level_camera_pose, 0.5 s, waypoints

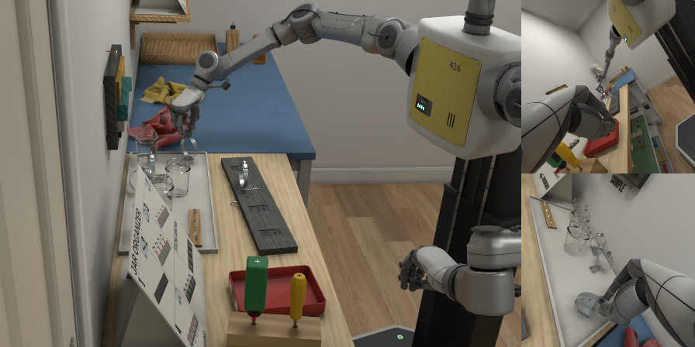R -188 868 1941, 0 100 1, -73 1 -69, 0, tips 16 38 134, 17 61 135, 7 47 73, -11 44 64. L 353 774 1062, -18 88 44, 33 47 -82, 0, tips 19 -53 132, 24 -61 136, 6 -49 132, -11 -55 131. Camera 968, 3 46 89, 100 -6 0
R453717735500600501427501431000t500500500i500500500m500500500r500500500 L588693516482588544533547418000t500500500i500500500m500500500r500500500

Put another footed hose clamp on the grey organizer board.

R453711735500600501427501431000t503527488i506472487m500501495r500502496 Lt502479489i497519492m500502499
